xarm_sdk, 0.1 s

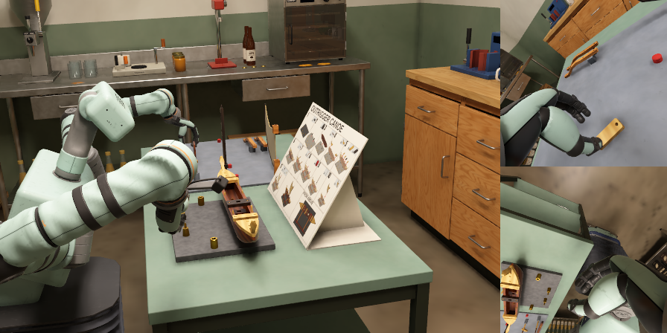R 403 -384 233, 31 93 -20, -43 -5 -90, 20, tips 13 23 105, 20 55 105, 5 56 105. L 496 582 70, -1 0 -100, -82 -57 1, 34, tips 13 -16 105, 20 -63 105, 5 -62 105. Base. Camera 357 -1330 626, 17 93 -32, 98 -20 -5
right.set_servo_cartesian([403.4, -384.3, 232.8, -102.6, 22.3, -23.3])
right.set_gripper_position(211)
right.move_thumb(12.6, 22.9, 104.7)
right.move_index(19.9, 55.2, 105.4)
right.move_middle(5.2, 55.8, 105.4)
left.set_servo_cartesian([496.1, 582.0, 70.4, 179.6, 0.0, -55.1])
left.set_gripper_position(357)
left.move_thumb(12.6, -16.1, 104.6)
left.move_index(20.0, -62.8, 105.4)
left.move_middle(4.9, -62.3, 105.2)
base.move(0.0, 0.0, 0.0)

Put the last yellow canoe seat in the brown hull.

right.set_servo_cartesian([403.3, -384.6, 232.7, -102.6, 22.3, -23.3])
right.set_gripper_position(212)
right.move_thumb(12.7, 22.9, 104.8)
right.move_middle(5.2, 56.0, 105.5)
left.set_servo_cartesian([497.9, 581.6, 52.5, 180.0, 0.0, -54.6])
left.set_gripper_position(353)
left.move_thumb(12.6, -15.6, 104.5)
left.move_index(20.1, -62.5, 105.4)
base.move(0.0, -0.2, 0.0)
